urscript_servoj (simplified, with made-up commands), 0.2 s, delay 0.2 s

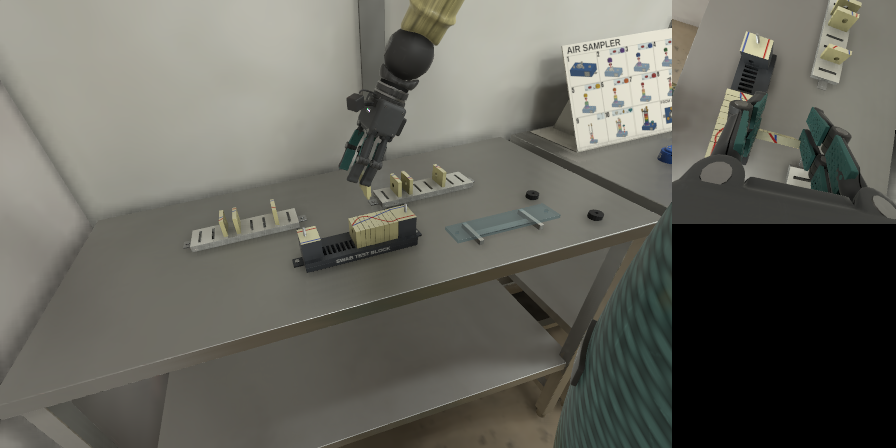R joints 158 14 -5 127 42 -23 75, 633 -236 147, 28 39 -88, 82 -57 1, 51. Torso joints 604. Base. Camera 232 259 457, 57 -59 -57, -76 -64 -10
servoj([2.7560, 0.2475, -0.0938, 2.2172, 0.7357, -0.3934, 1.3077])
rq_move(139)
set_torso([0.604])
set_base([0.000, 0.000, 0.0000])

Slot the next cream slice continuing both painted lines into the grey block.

servoj([2.7480, 0.2133, 0.0652, 2.2882, 0.8281, -0.2737, 1.3441])
rq_move(161)
set_base([0.000, 0.000, -0.0001])
